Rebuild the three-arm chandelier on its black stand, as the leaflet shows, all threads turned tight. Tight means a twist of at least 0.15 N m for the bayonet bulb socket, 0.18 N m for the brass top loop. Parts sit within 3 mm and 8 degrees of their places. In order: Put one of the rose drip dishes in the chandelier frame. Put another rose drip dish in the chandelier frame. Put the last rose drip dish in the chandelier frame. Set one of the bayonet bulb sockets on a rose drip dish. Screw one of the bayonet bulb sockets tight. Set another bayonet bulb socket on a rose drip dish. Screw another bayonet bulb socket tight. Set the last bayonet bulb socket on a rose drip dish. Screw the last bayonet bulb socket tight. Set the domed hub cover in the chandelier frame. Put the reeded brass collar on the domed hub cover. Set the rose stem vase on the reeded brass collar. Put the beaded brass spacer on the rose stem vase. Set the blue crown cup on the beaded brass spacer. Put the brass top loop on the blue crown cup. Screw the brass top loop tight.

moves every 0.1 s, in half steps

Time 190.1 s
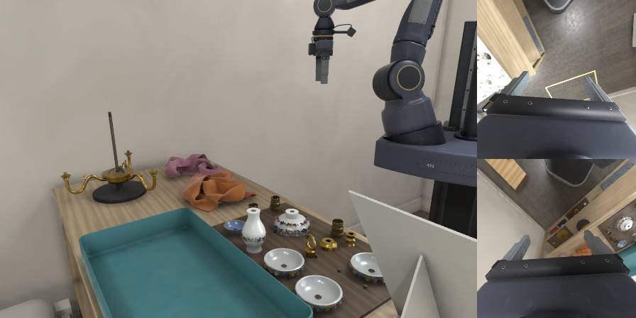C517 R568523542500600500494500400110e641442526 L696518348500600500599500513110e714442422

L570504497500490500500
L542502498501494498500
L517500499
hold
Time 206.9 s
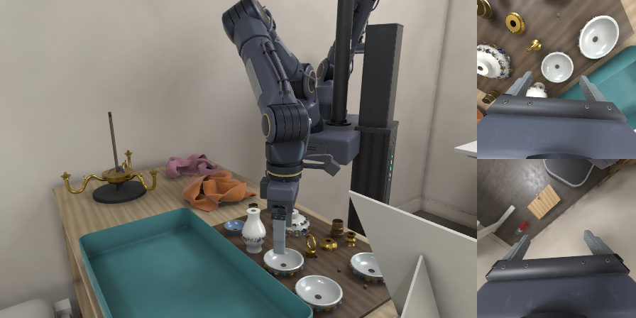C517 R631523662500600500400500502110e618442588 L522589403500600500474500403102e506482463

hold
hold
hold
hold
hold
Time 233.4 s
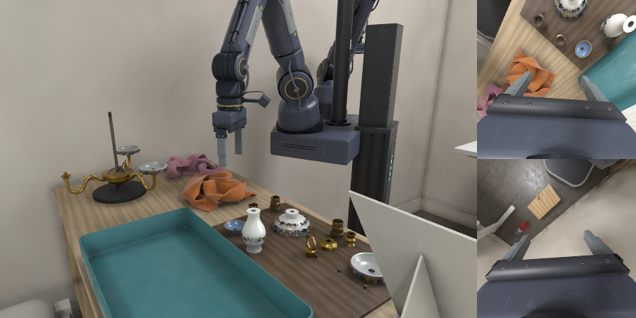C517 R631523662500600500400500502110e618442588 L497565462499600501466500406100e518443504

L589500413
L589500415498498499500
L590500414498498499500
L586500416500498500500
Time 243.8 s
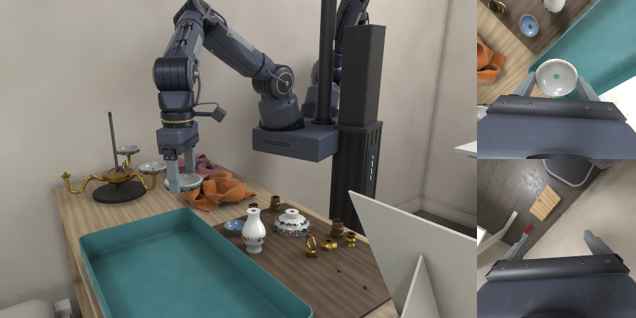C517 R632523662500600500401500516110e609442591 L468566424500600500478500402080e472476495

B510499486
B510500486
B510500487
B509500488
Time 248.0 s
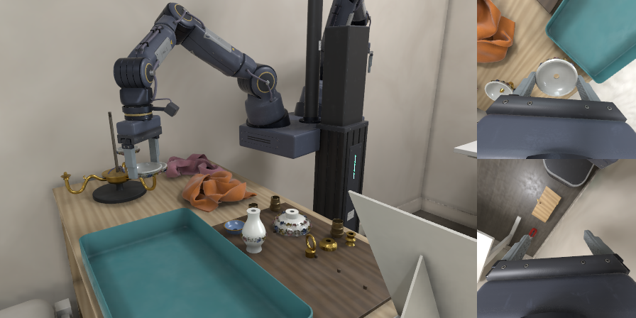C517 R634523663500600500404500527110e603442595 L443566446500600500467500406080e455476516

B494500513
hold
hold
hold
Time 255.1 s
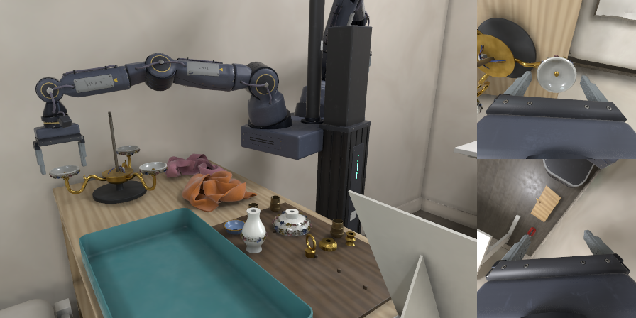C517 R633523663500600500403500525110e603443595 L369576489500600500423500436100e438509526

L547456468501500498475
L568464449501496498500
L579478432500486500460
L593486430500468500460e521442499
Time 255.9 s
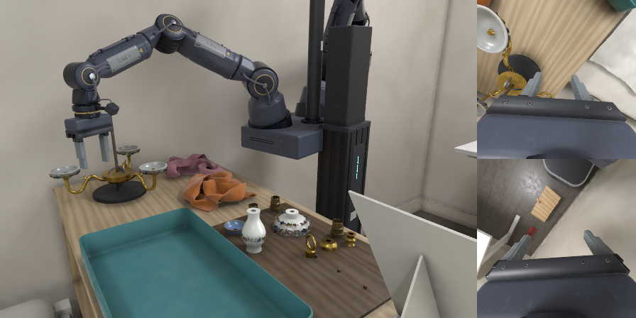C517 R633523663500600500403500525110e603443595 L405568469500600500457500410055e447481529

L624494484501440498500e528448512
L622494485501442498500e524458510
L619494486500442500500
L623494486500440500500
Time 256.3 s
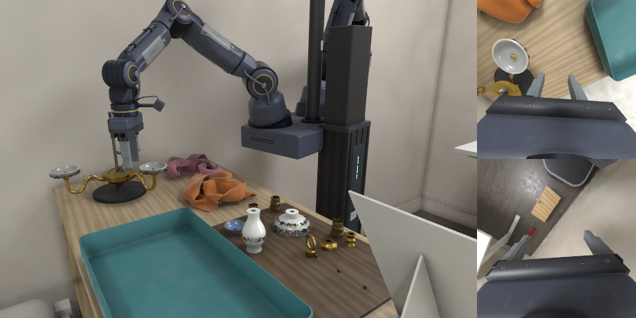C517 R633523663500600500403500525110e603442595 L431567466500600500500500400047e453470530

L623494486499442497500
L619494486501444498500
L620494484501442498500e519486485
L623494486501440498500e515492483
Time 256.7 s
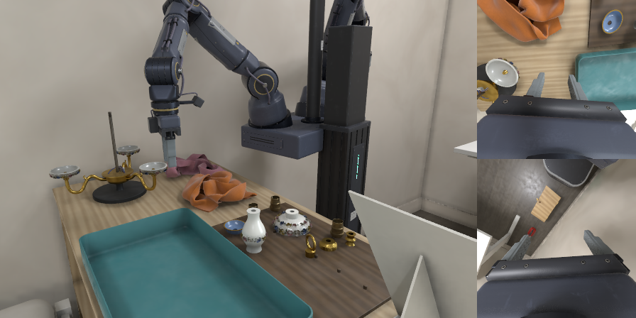C517 R633523663500600500403500525110e603442595 L458566463500600500543500410047e459465528

L619496486500442500500e513496478
L622494485498442499500
L620494484498444499500
L617502485501444498500
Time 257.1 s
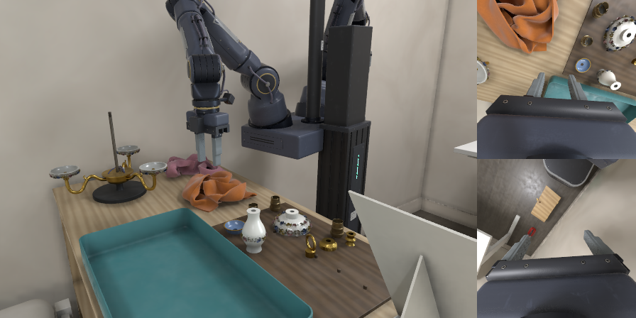C517 R633523663500600500403500525110e603442595 L483566460500600500577500437047e462464522

L616512487501444498500
L598534489500452500500
L573556492500464500500e497552438
L545574496500478500500e490560444
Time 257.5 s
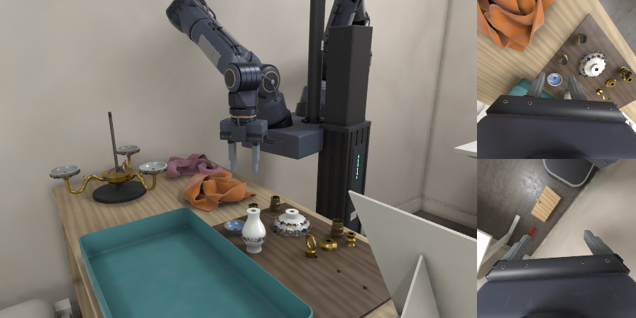C517 R634523663500600500403500525110e603443595 L504573457500600501595500468047e464472509

L521582499498490499500e492558453
L509572500e493548465
L502552501
L501530503
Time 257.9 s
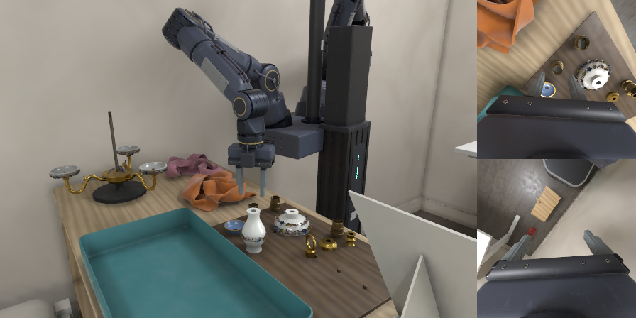C517 R633523663500600500403500525110e603442595 L507588457500600500596500472047e462483501

L501512503500500500500
hold
hold
L499498502
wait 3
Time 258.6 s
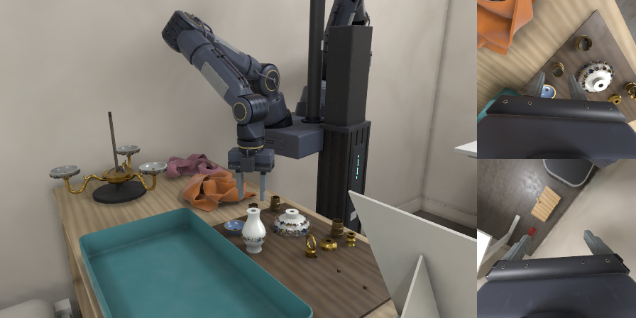C517 R633523663500600500403500525110e603442595 L507590457500600500596500472047e462484500

hold
hold
L499498502
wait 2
L504510502
L507522504
L504534504
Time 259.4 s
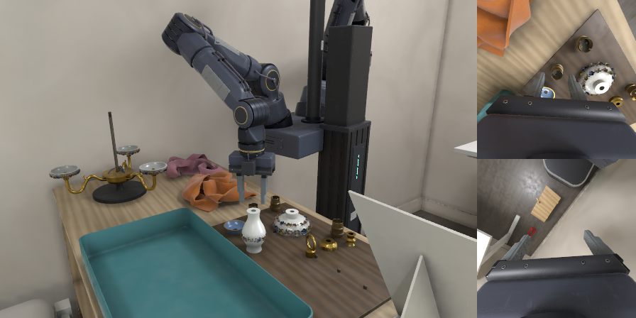C517 R633523663500600500403500525110e603442595 L508593457500600500596500472047e463485499

L503538504
L501534503
L502524501
L499512502
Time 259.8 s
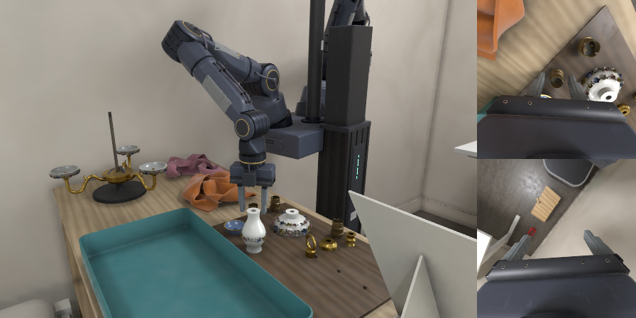C517 R633523663500600500403500525110e603442595 L508600457500600500596500472047e463490496

L500502500
hold
L501498503500500500460
L499498502500500500460
L499498502500500500460
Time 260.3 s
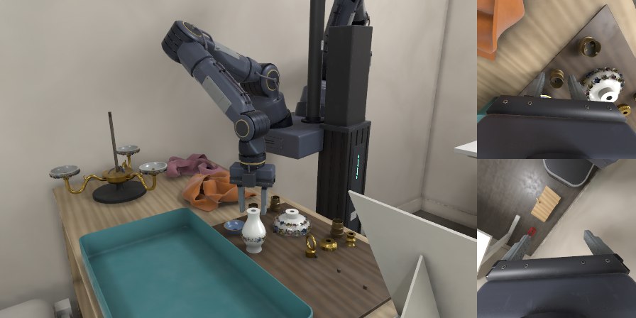C517 R633523663500600500403500525110e603442595 L508600457500600500596500472044e463490496

hold
L502498501500500500464
hold
hold
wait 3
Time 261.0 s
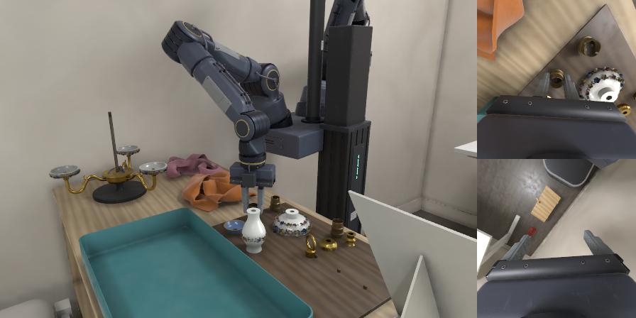C517 R633523663500600500403500525110e603442595 L508600457500600501596500472027e463490495

L499476502
L499448502
L501420503e501448534
L501402503e503440542
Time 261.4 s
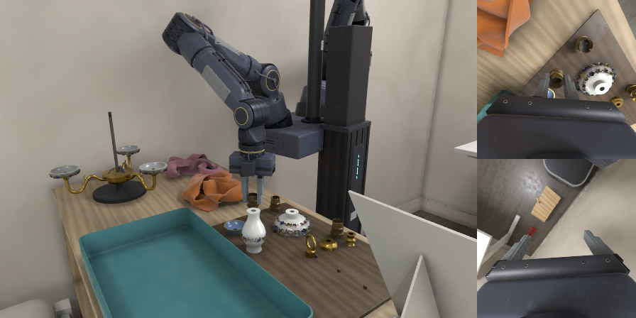C517 R633523663500600500403500525110e603443595 L508590457500600500596500472027e463483500

L494392504500498500500e507432548
L482396504500492500500e506434555
L449416508500480500500e493450563
L416444511502466501500e477472569
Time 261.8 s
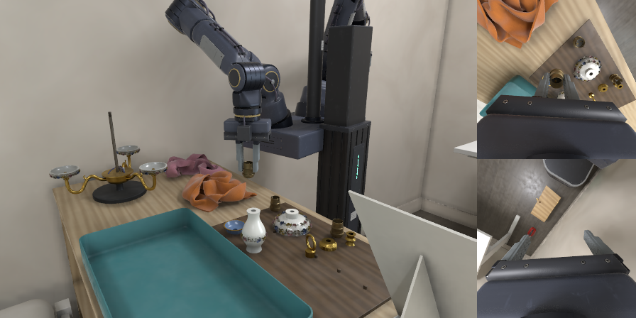C517 R634523663500600500403500525110e603442595 L503569458500600500598500479027e463470512

L387470515500456500500e465492570
L378492515500450500500e457510563
L376502516500450500500e455522558
L376502516500450500500e458528553
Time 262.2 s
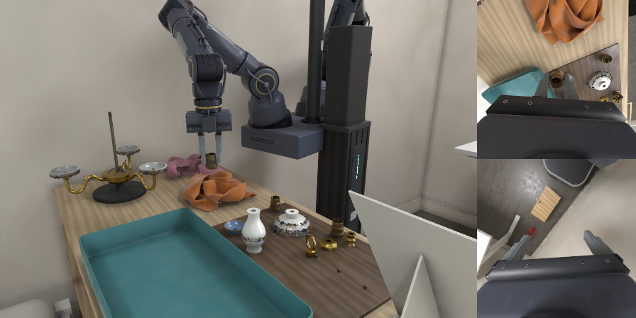C517 R633523663500600500403500525110e603442595 L478565460501600500599499514027e454471526

L373502517499448502500e459532551
L378500515499450502500e462536544
L376500516499450502500e467540539
L377502517499450502500e470542534
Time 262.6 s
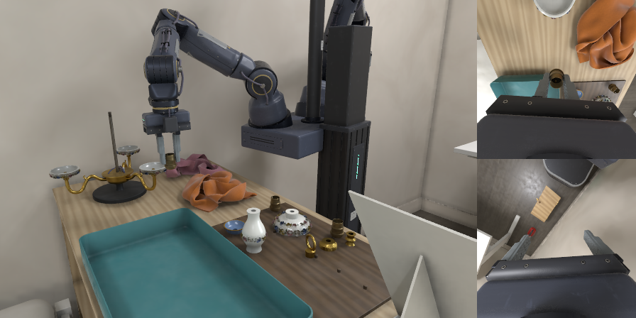C517 R633523663500600500403500525110e603443595 L451566463501600500587499549027e446479536

L378500515499448502500e471544526
L378500515501448503500e476544517
L380500516501450503500e478546509
L377500517499450502500
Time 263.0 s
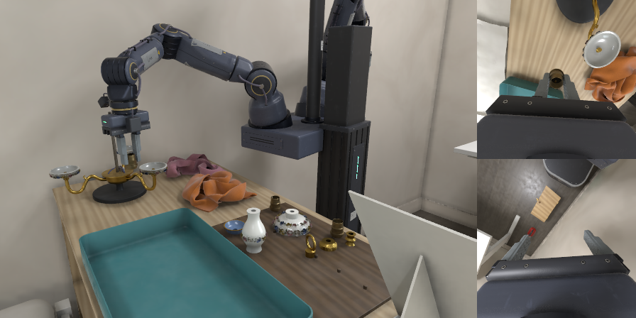C517 R633523663500600500403500525110e603443595 L424566466500600500563500578027e440489541

L380500520499448502500
L385502525499448502500
L400500530499454502500
L410500536501458503500
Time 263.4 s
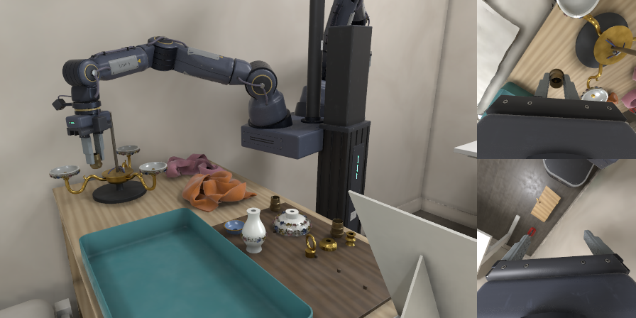C517 R633523663500600500403500525110e603442595 L399567472501600500530500595027e437498539

L419500540501460503500e493534492
L424500545499462502500
L424502549500462500500
L426502550500464500500
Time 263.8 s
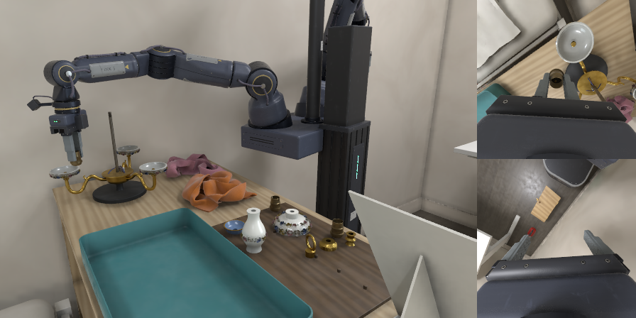C517 R633523663500600500403500525110e603443595 L382567481501600500502500600027e436504537

L432506546499466502500
L442510540501470503500
L465520525501482503500
L489526508502492501500
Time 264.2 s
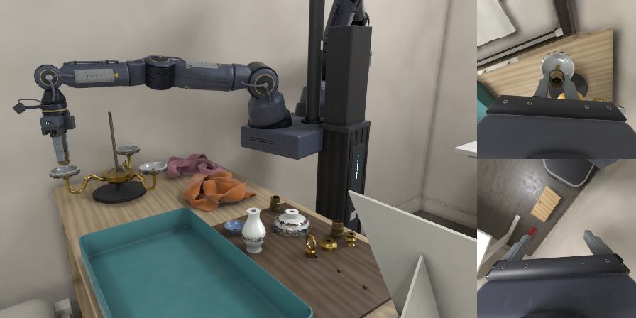C517 R633523663500600500403500525110e603443595 L370570489501600499482501598027e437512529

L498516504
hold
hold
hold
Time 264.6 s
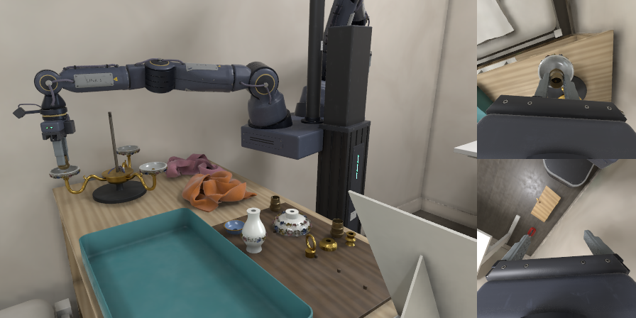C517 R633523663500600500403500525110e603443595 L369573489500600500481500598027e437514528

hold
L503498499
hold
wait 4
L504496500
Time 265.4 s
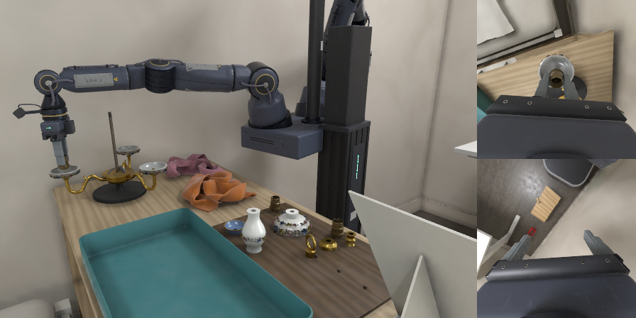C517 R633523663500600500403500525110e603443595 L369573489500600500481500598027e437514528

hold
hold
hold
L504504502
L504512502
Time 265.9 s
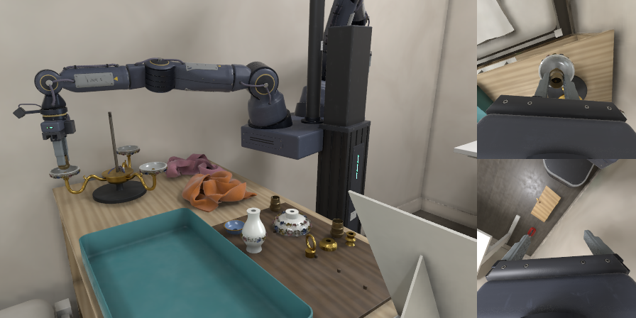C517 R633523663500600500403500525110e603443595 L369573489500600500481500598027e437513529

L502512501
L500508500
L502506501
L503508499
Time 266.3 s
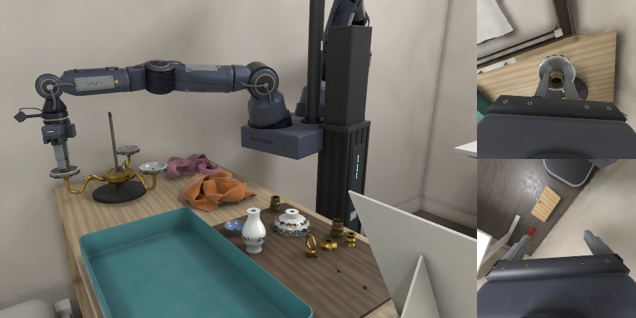C517 R633523663500600500403500525110e603443595 L369576489500600500481500598027e437515529

hold
hold
L504498502
hold
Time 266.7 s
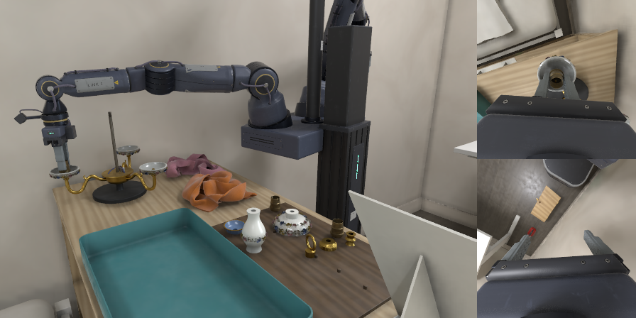C517 R633523663500600500403500525110e603443595 L369577489500600500481500598027e437515529

L504498502500500500500
hold
hold
L504500502500546500500
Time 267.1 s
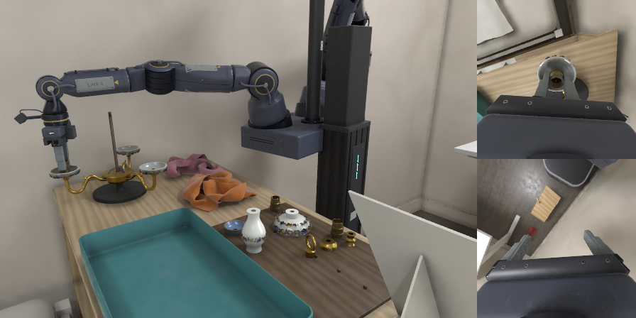C517 R633523663500600500403500525110e603443595 L369577489500600500481500598027e436515529

L504500502500592500500
L504500502500612500500
L504500502500614500500e498506504
L504500502500612500500
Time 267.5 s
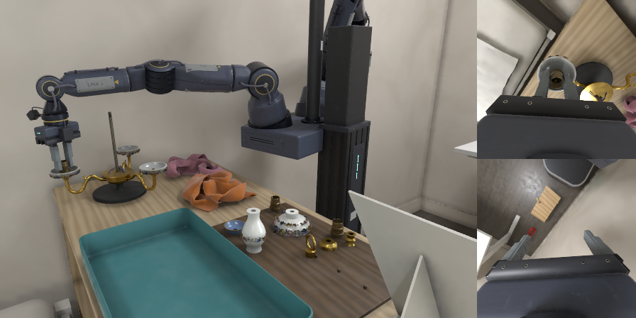C517 R633523663500600500403500525110e603443595 L369577489500600500552500585027e436515530

L504500502500612500500
L504500502500614500500
L504500502498614499500
L504500502498610499500
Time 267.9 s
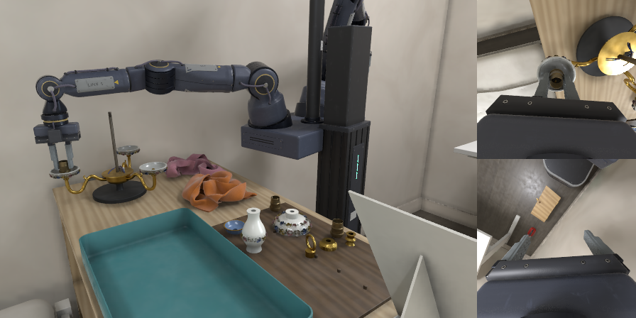C517 R633523663500600500403500525110e603443595 L369577489500600500598500518027e436514529

L504500502500610500500
L504500502501614498500
L504500502501612498500
L504500502500612500500e497506501
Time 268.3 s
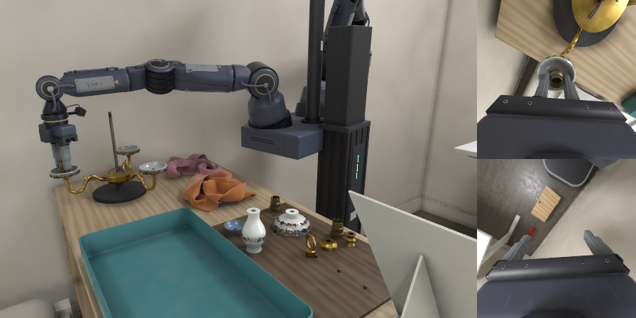C517 R633523663500600500403500525110e603443595 L369577489500600500580500441027e437514528

L504500502500612500500
L504500502498612499500
L504500502498612499500
L504500502501610498500
